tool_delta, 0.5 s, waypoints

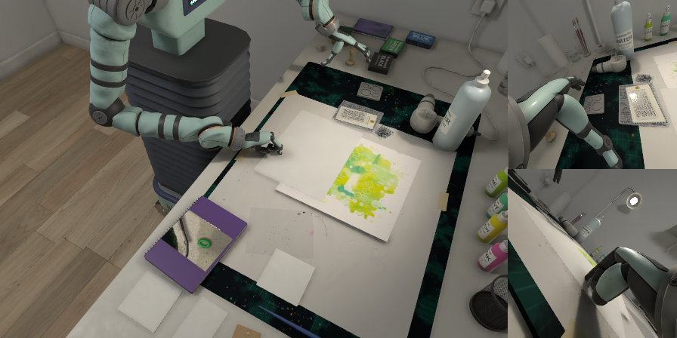R 58 769 684, 59 81 -5, 80 -59 -6, 0, tips 17 37 68, 14 45 106, 5 37 62. L 279 663 949, 5 93 -37, -100 3 -7, 81, tips 13 31 89, 18 -110 90, 4 -111 91. Camera 776, -1 78 63, 100 1 0

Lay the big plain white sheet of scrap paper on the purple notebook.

R485445462500500500500t501500500i501494498m500500500 L500500500500500500500t499500500i500499500m500501501
